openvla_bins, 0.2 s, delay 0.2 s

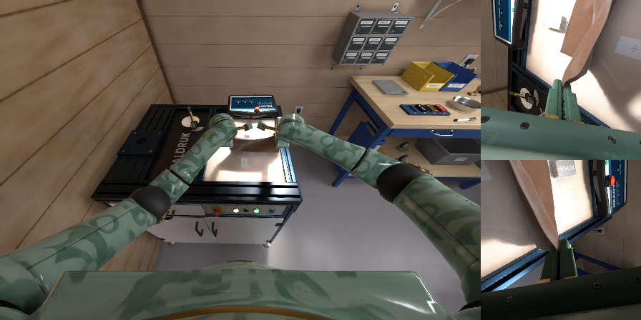R 157 -108 704, 0 -6 100, 1 -100 -6, 2. L -52 -109 709, 1 -5 100, -1 100 5, 2. Base. Head 0 51. Camera 1530, 0 -62 -78

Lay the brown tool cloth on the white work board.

128 146 130 124 128 128 3 128 146 130 124 128 128 0 128 128 128 128 128
